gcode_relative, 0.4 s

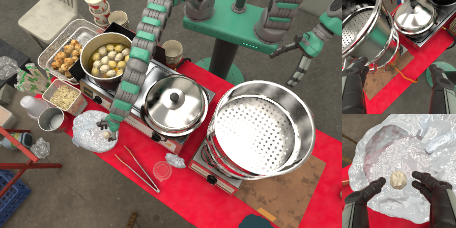R 926 -389 33, 44 -35 -83, -62 -79 0, 56, tips 0 -37 146, 12 36 147, -12 36 147. L 497 258 413, 48 -34 -81, -80 -54 -24, 126, tips 0 75 145, 12 -74 147, -12 -74 147. Camera 1058 78 1135, -31 -17 -94, -40 92 -4

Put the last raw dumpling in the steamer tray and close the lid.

T1 G91 G1 X3.8 Y-1.6 Z-6.1 A0.0 B0.0 C0.0 S40.0
T1 M100 (thumb) 0.0 9.5 0.0
T1 M100 (index) 0.0 -10.4 0.0
T1 M100 (middle) 0.0 -10.4 0.0
